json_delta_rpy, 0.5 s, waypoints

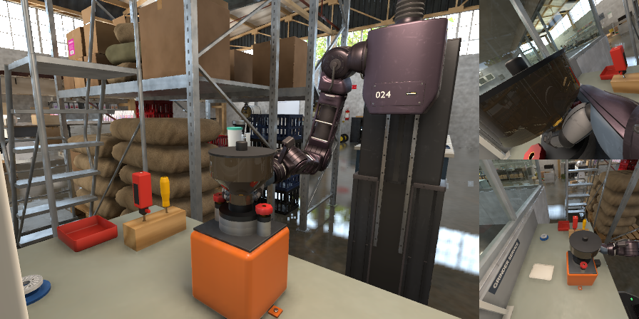R 489 -217 235, 85 40 -34, 42 -91 0, 45, tips 13 12 105, 20 70 105, 6 69 105, -8 34 53, -18 33 48. Base. Camera 907 103 409, -77 -61 -18, -62 79 0

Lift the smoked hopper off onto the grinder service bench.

{"arm": {"position": {"x": 0.2, "y": 0.1, "z": 13.1}, "rotation": {"roll": 0.1, "pitch": 0.0, "yaw": 0.0}, "grip": 0.38, "thumb": {"thumb_x": 2.1, "thumb_y": 30.3, "thumb_z": -7.9}, "index": {"index_x": -0.9, "index_y": -16.8, "index_z": -1.9}, "middle": {"middle_x": -0.9, "middle_y": -16.9, "middle_z": -3.8}, "ring": {"ring_x": 0.1, "ring_y": -0.1, "ring_z": -3.4}, "little": {"little_x": 0.4, "little_y": 0.1, "little_z": -4.0}}, "base": {"forward": 0.0, "left": -0.1, "turn_left": 0.0}}
